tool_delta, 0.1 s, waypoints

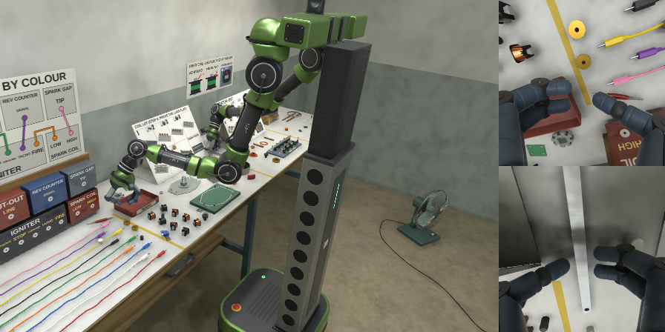R -129 905 1965, 5 99 9, 48 -10 87, 25, tips 0 -22 129, 12 20 130, -12 20 130. L -415 829 1244, 0 100 0, -81 0 -59, 22, tips 0 20 129, 12 -19 131, -12 -19 131. Base. Camera 914, 4 45 89, 100 -9 0

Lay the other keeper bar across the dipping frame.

R499498510498500500500t500501500i500500500m500501500 L500500500500500500499t500500500i500501500m500501500 B500501500
